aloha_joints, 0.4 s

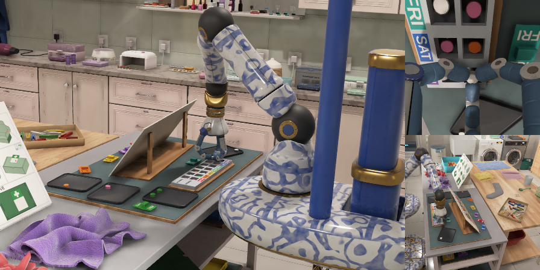R joints -2 41 -51 115 45 46 -46, 384 -254 26, 0 1 -100, 87 -49 -1, 9, tips 0 -13 131, 11 6 131, -11 6 131. Torso joints 484. Base. Camera -312 1440 608, 39 -88 -26, -91 -41 4
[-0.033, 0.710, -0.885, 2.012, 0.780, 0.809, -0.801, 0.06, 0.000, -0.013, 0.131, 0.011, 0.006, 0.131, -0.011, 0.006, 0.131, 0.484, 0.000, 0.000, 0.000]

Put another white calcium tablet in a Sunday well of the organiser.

[-0.032, 0.710, -0.884, 2.012, 0.781, 0.809, -0.801, 0.08, 0.000, -0.015, 0.131, 0.013, 0.007, 0.131, -0.011, 0.007, 0.131, 0.484, 0.000, 0.000, 0.000]
